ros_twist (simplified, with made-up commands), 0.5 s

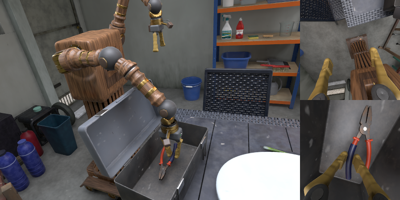R 597 -358 58, 6 -7 -100, -99 9 -7, 16. L 408 91 392, 0 0 -100, 0 -100 0, 100. Camera 818 -948 658, -39 79 -47, 92 38 -13

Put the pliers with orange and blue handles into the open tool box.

right_twist: {linear: {x: 0.000, y: 0.000, z: -0.021}, angular: {x: 0.00, y: 0.00, z: 0.00}}
right_gripper: {position: 0.000}
left_twist: {linear: {x: 0.000, y: 0.000, z: 0.000}, angular: {x: 0.00, y: 0.00, z: 0.00}}
left_gripper: {position: 0.100}
